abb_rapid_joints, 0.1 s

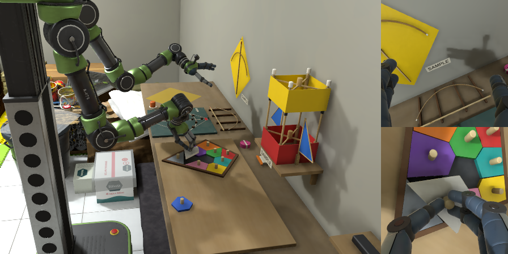R joints -21 7 98 26 -103 60, 518 -24 84, 41 0 -91, 71 -62 32, 2, tips 0 -8 145, 12 13 146, -12 10 146. L joints 30 22 90 60 -95 19, 708 377 283, 92 -17 -35, -30 -88 -36, 126, tips 0 75 145, 12 -74 147, -12 -74 147. Torso joints 665. Base. Camera 264 -1363 866, 17 88 -45, 98 -18 3
T_ROB_R: MoveAbsJ [-20.9,6.6,98.5,26.0,-102.8,60.3], vmax, fine, tool0;
T_ROB_R: g_MoveTo 2.4;
T_ROB_R: Set_thumb [0.0,-7.7,145.1];
T_ROB_R: Set_index [11.5,13.1,145.9];
T_ROB_R: Set_middle [-11.5,10.5,146.1];
T_ROB_L: MoveAbsJ [30.0,22.2,89.8,60.1,-95.4,18.7], vmax, fine, tool0;
T_ROB_L: g_MoveTo 126.1;
T_ROB_L: Set_thumb [0.0,75.2,145.4];
T_ROB_L: Set_index [11.5,-74.1,146.5];
T_ROB_L: Set_middle [-11.5,-74.1,146.5];
Set_torso [664.5];
Set_base [0.0,0.0,0.0];

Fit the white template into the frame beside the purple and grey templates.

T_ROB_R: MoveAbsJ [-21.4,6.7,95.7,25.6,-100.4,58.7], vmax, fine, tool0;
T_ROB_R: g_MoveTo 0.0;
T_ROB_R: Set_thumb [0.0,-0.7,142.2];
T_ROB_R: Set_index [11.5,7.5,143.7];
T_ROB_R: Set_middle [-11.5,4.2,143.7];
Set_base [-0.2,-0.1,0.0];
